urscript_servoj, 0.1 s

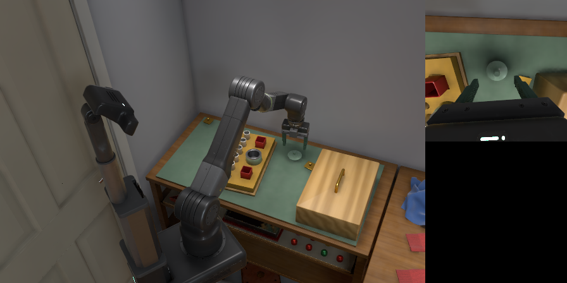R joints -28 62 59 0 60 -11, 655 246 88, -1 0 -100, 63 -77 0, 80. Torso joints 492. Base. Camera -276 -917 1445, 31 68 -66, 87 -49 -9
servoj([-0.4924, 1.0807, 1.0233, 0.0026, 1.0456, -0.1966])
rq_move(69)
set_torso([0.492])
set_base([0.000, 0.000, 0.0000])

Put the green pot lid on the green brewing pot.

servoj([-0.4902, 1.1071, 1.0190, -0.0002, 1.0164, -0.1969])
